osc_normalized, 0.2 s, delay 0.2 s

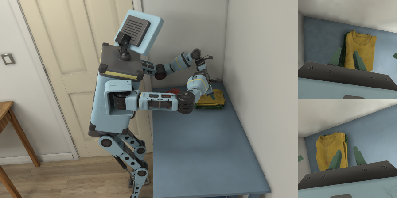R 623 -18 154, 44 15 -88, -8 -97 -21, 38. L 658 214 150, 36 -31 -88, -27 -94 22, 38. Base. Camera 162 -1386 1157, 2 82 -57, 99 -10 -11

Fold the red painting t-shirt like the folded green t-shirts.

[0.000, 0.000, 0.000, 0.000, 0.000, 0.000, 0.31, 0.000, 0.000, 0.000, 0.000, 0.000, 0.000, 0.31, -0.080, -0.082, 0.005]
